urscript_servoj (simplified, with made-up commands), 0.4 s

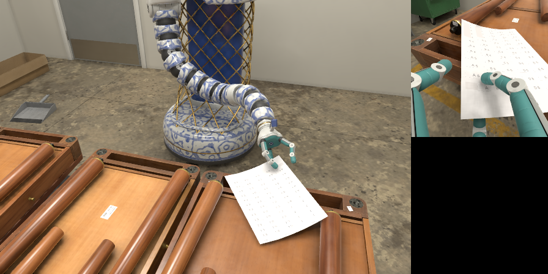R joints -33 13 -22 18 120 17 -38, 730 475 139, 83 41 -37, 22 -86 -46, 41, tips 0 -54 146, 10 6 146, -18 10 147. Torso joints 29. Camera 1622 521 834, -79 -27 -55, -31 95 -2
servoj([-0.5765, 0.2207, -0.3763, 0.3196, 2.1009, 0.2931, -0.6569])
rq_move(181)
set_thumb([0.000, -0.054, 0.146])
set_index([0.010, 0.006, 0.146])
set_middle([-0.018, 0.010, 0.147])
set_torso([0.029])

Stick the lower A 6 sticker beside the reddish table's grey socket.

servoj([-0.6791, 0.2757, -0.3297, 0.2763, 1.9407, 0.3908, -0.6456])
rq_move(180)
